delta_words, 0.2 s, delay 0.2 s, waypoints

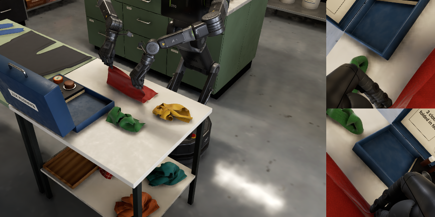R -258 920 1561, 4 100 9, -40 10 -91, 0, tips 14 49 123, 24 52 126, 5 37 120, -10 44 55, -22 42 51. L -90 937 1397, 16 98 10, 84 -18 52, 0, tips 14 -37 125, 24 -47 125, 7 -50 127, -10 -43 56, -22 -42 51. Base. Camera 1044, 2 61 79, 100 -3 0

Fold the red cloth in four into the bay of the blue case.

R left 9 up 12 near 9 tipaway 0t503514493i496486495m500501501r500500499l501500500 L left 8 up 10 near 9 tipaway 0t508457476i492519490m497522485r500500500l501501501 B499500500
